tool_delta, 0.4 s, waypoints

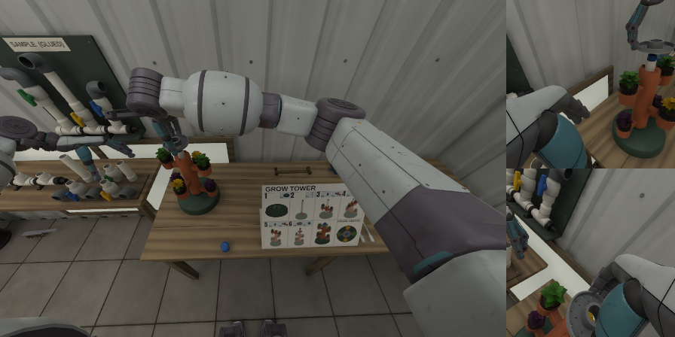R -289 399 483, 0 100 0, -29 0 96, 82, tips 23 6 154, 29 107 155, 5 109 155. L -560 503 460, 38 90 -20, -47 0 -88, 119, tips 22 14 152, 30 -130 154, 6 -130 154. Base. Camera 785, 0 75 66, 100 0 0

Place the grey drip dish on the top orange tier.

R501500523500500500485t499517500i499489500m500493499 L500500500 B500500500
